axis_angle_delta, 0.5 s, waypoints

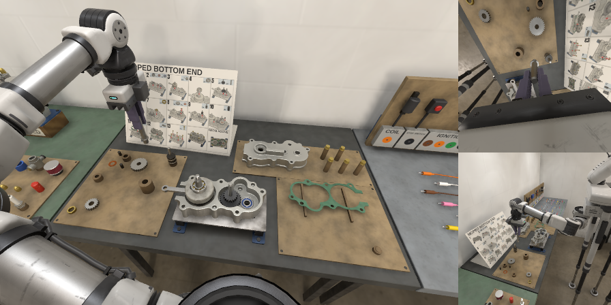R 674 304 1046, 0 1 -100, 100 -1 0, 14. Base. Camera 251 10 1388, 70 8 -71, 12 -99 0

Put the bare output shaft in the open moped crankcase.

position: -6.8 -18.3 2.5; rotation: -0.94 0.34 0.04 0.4; gripper: 0.0
